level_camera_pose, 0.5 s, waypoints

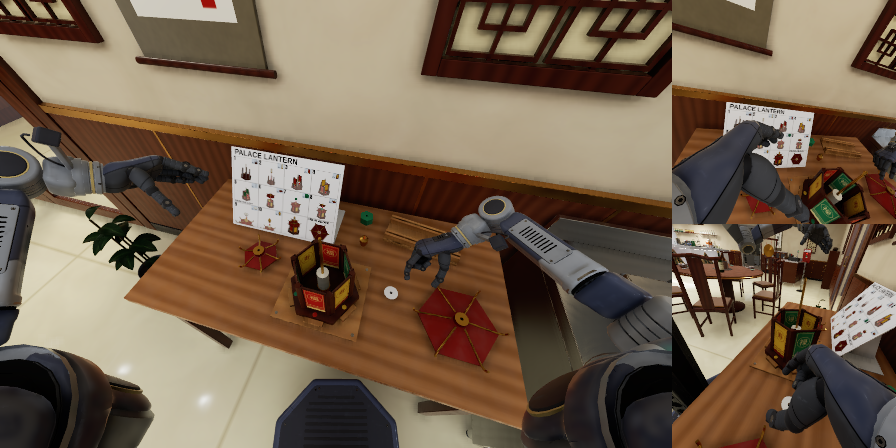R 223 567 282, -20 85 -48, -96 -8 25, 37, tips 15 11 125, 15 82 126, 6 43 75, -10 40 66, -21 40 60. L -319 350 381, 78 62 -11, -15 0 -99, 96, tips 15 12 123, 21 -106 124, 4 -106 125, -13 -107 122, -28 -104 102. Base. Camera 739, 0 77 64, 100 0 0
R556642320480585452404492525037t500500500i500500500m500500500r500500500l500500500 L420587345578562489485500401096t500500500i500500500m500500500r500500500l500500500 B500500500

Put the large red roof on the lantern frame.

R594661308450571450429499570036t500501500i500501500m500500499r500500501l500499500
